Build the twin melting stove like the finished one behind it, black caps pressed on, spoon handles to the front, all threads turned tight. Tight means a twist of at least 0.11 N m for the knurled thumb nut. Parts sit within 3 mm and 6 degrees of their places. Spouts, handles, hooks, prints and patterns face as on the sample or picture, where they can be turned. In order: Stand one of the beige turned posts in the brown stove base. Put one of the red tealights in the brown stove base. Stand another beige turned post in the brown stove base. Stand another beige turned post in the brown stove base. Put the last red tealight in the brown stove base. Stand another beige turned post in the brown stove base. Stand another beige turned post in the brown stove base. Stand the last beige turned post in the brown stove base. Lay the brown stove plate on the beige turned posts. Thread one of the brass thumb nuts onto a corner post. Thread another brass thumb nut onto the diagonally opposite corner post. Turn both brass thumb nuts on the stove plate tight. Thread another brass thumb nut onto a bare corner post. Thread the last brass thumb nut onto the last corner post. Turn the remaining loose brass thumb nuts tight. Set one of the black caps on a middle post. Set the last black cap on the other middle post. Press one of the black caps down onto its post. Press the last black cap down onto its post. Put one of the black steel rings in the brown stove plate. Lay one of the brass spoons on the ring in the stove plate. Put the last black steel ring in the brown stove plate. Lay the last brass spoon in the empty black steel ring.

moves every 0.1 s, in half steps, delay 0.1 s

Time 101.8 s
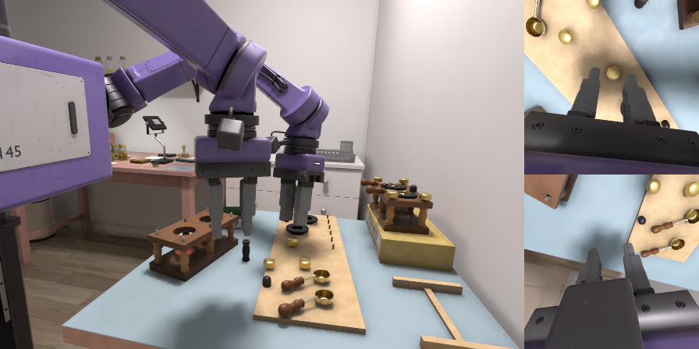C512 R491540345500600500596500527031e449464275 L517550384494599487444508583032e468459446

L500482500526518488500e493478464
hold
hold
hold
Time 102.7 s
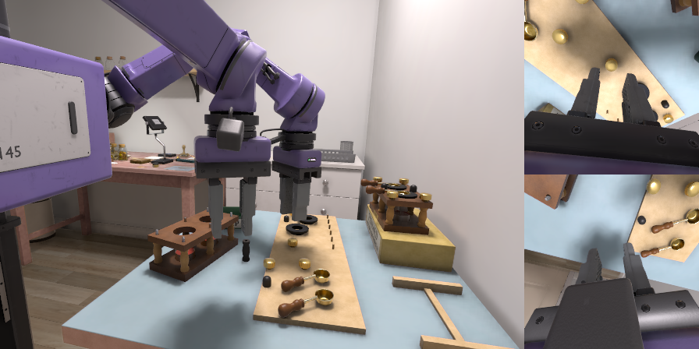C512 R491540345500600500596500527031e449464275 L517548384500600500453500588032e467455439

L503578503
L502544501
hold
hold
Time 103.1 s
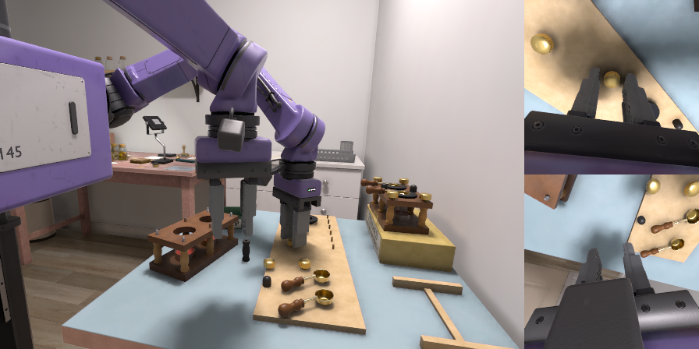C512 R491540345500600500596500527031e449464275 L518562385499600501453499588032e470460436

L498502499500500500478
hold
hold
hold
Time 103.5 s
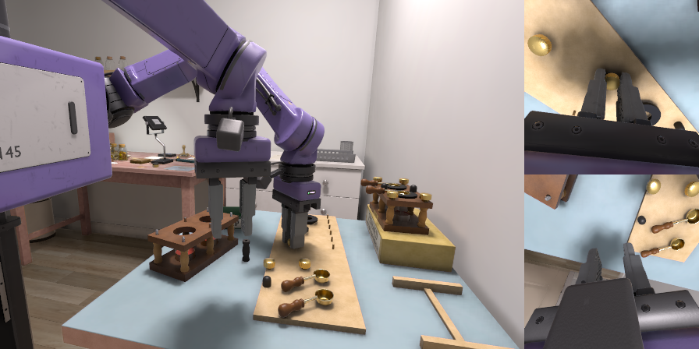C512 R491540345500600500596500527031e449464275 L518562384500600500453499588019e471461436

L499498502
L499490502e500500509
L500478500
L500458500
L500444500
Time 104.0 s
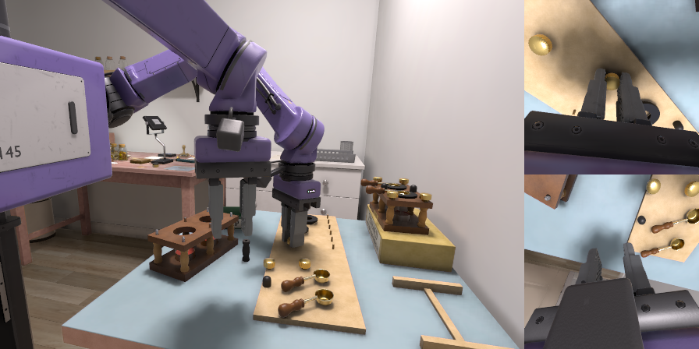C512 R491540345500600500596500527031e449464275 L517561385500600501453499588019e470460437

L500450500
hold
hold
hold
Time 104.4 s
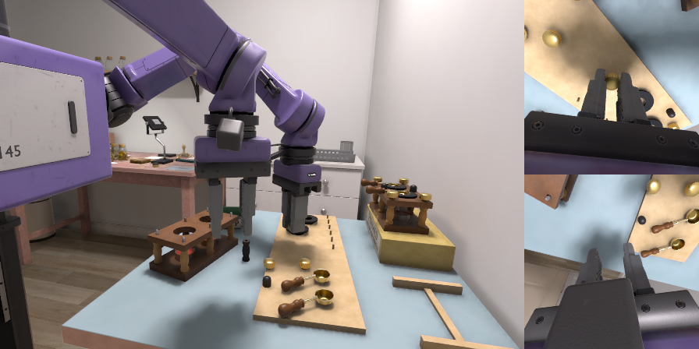C512 R491540345500600500596500527031e449464275 L517554385500600500453500588019e468457438

hold
hold
L498468499
R501500503 L493440501
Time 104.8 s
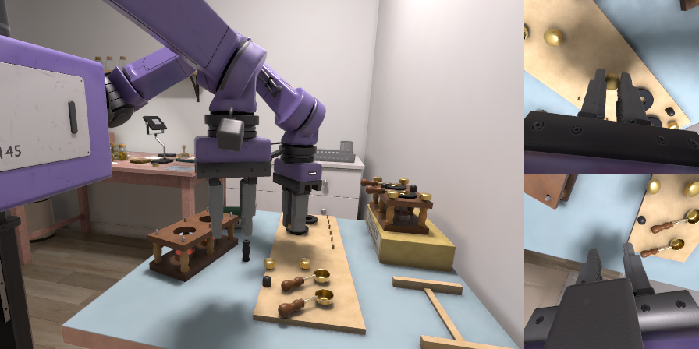C512 R491540345500600500596500527031e449464275 L517554385500600500453499588019e468457438

R512500517 L468420507e464454530
R525502536500502500500 L435424516500498500500e449444543
R544502558500504500500 L400448524500494500500e440442554
R557506577500506500500 L379470532e434444553
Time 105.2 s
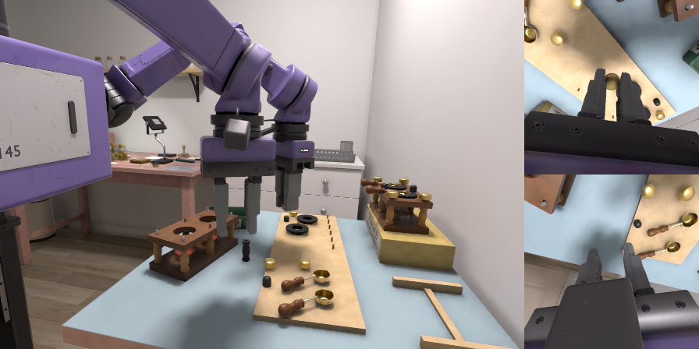C512 R493540348500600500596500527031e450464277 L512542386500600500452500588019e464451441

R561516581 L367490535499492502500e432448552
R559526578501506498500 L362498535499492502500e431454549
R544536558 L363500533501492503500e432460546
R529538538501504498500 L370500532502494501500e434466542
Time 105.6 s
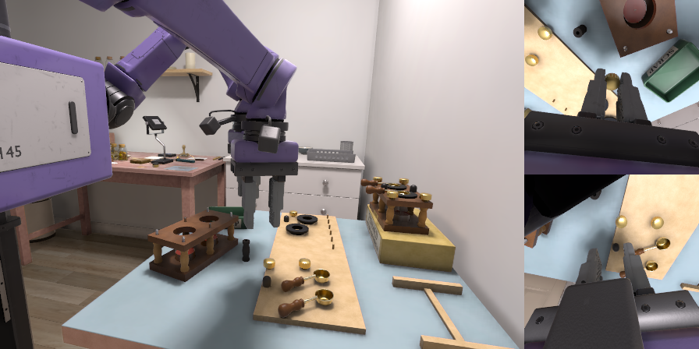C512 R503543360499600499597501524031e457468291 L492540391501600500449501586019e453442449

R514530517 L391500526502494501500
L414500519
L446502512
hold
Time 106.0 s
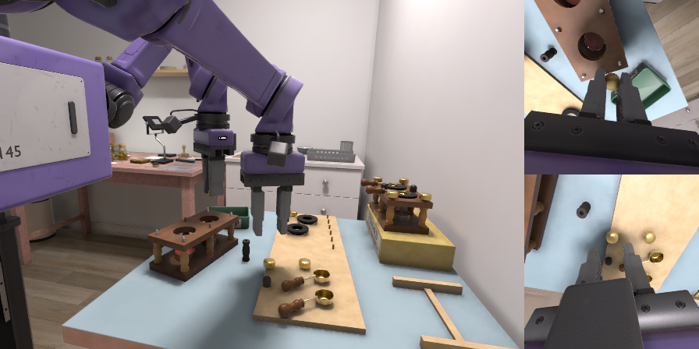C512 R505547363500600500597500522031e459471297 L475540395501600500446500584019e443437455

hold
L497500501499500502500
hold
hold
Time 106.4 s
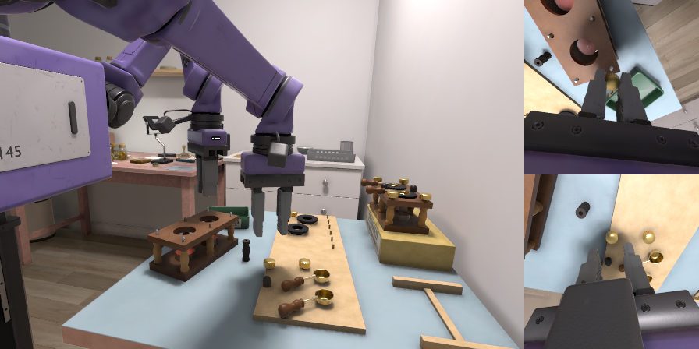C512 R505548363500600500597500522031e459471296 L473540396500600500446500584019e441436456

hold
R500542500
R501582498
R501596498
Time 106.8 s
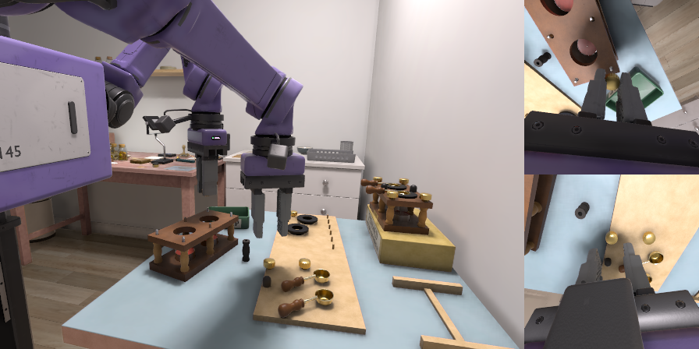C512 R505550363500600500597500522031e459472296 L473540396500600500446500584019e441436456

R501578498e512542503
R500544500
hold
hold
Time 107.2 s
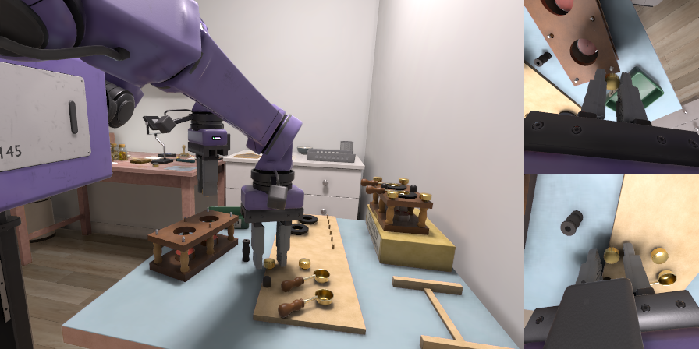C512 R505562363500600500597500522031e461478298 L473540396500600500446500584019e441436456

R500500500500500500478 L500500500
R500500500
hold
hold
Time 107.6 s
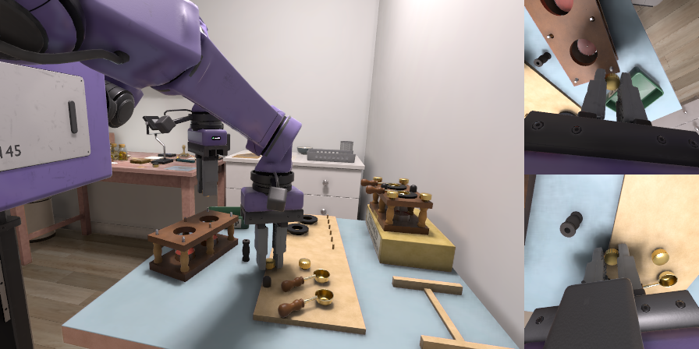C512 R505562363500600500597500522018e461479298 L473540396500600500446500584019e442436456

R498496499
R500480500
R500460500
R500442500
R498434499500496500500
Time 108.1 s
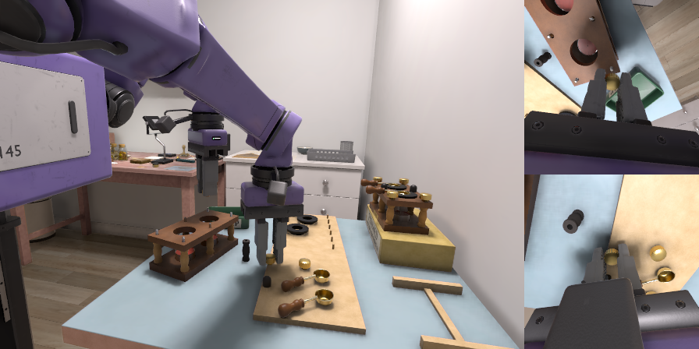C512 R505559363500600500597500522018e461478297 L473540396500600500446500584019e442436456

R498436499500484500500
R496444498500468500500e494486489
R494454499500456500500
R489460499500450500500
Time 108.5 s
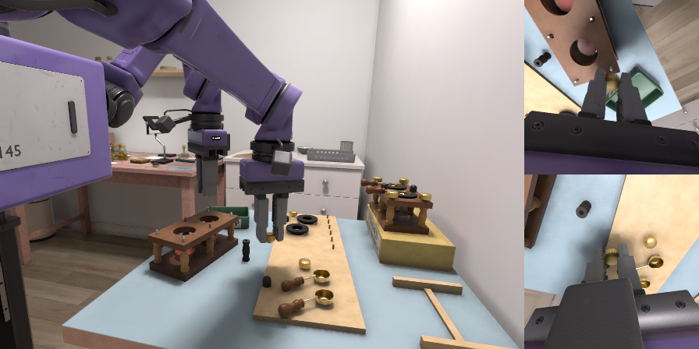C512 R505550363500600500596500529018e460473296 L473540396500600500446500584019e442436456

R486466498500448500500
R481470498500448500500
R479474497500448500500
R477478498500448500500e497506479
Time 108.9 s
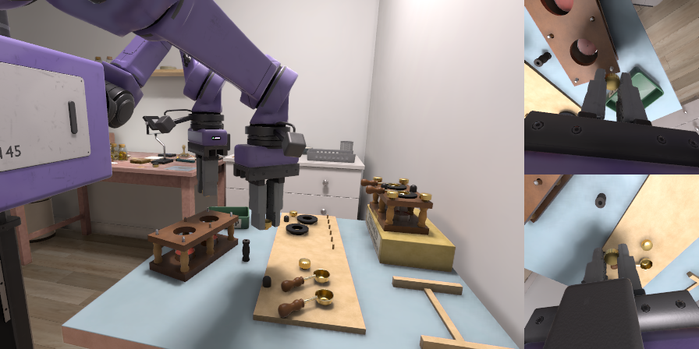C512 R503544363500600500584500554018e459472293 L473540396500600500446500584019e442436456

R476482495500450500500
R473486496499450502500
R471490495499450502500
R471492495499448502500
